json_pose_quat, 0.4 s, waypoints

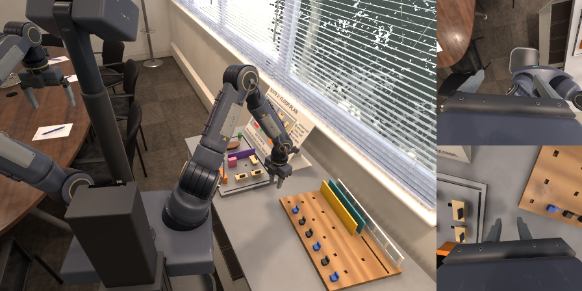R 239 -519 100, 0 0 -100, -85 -53 0, 34. L 278 270 513, 0 0 -100, 0 -100 0, 110. Base. Camera -568 -225 958, 79 -5 -62, -8 -100 -2
{"right": {"position": [0.239, -0.519, 0.100], "rotation": [0.001, 0.876, -0.482, 0.000], "gripper": 0.034}, "left": {"position": [0.278, 0.270, 0.513], "rotation": [0.000, -1.000, 0.000, 0.001], "gripper": 0.110}, "base": [0.000, 0.000, 0.000]}

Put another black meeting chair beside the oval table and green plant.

{"right": {"position": [0.093, -0.588, 0.095], "rotation": [-0.001, 0.761, -0.649, 0.000]}, "left": {"position": [0.277, 0.270, 0.513], "rotation": [0.000, -1.000, 0.000, 0.000]}}
